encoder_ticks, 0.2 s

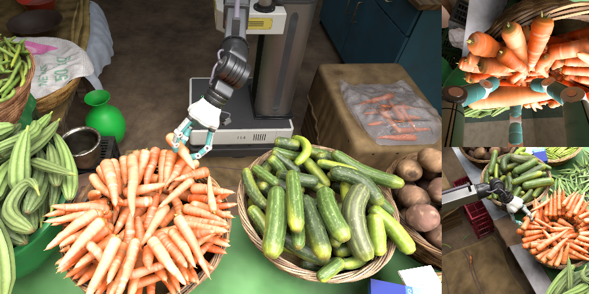R joints -83 170 170 -33 -64 1, 266 864 328, 54 38 -75, -12 92 37, 43, tips 0 -34 148, 27 18 147, -20 12 150. Torso joints 508. Camera 217 1471 991, -6 -67 -74, -100 6 3
1099,170,170,1673,1316,2060,43,0,-34,148,27,18,147,-20,12,150,508

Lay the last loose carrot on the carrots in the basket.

1110,193,193,1662,1247,2151,29,0,-32,147,24,17,147,-16,9,149,508
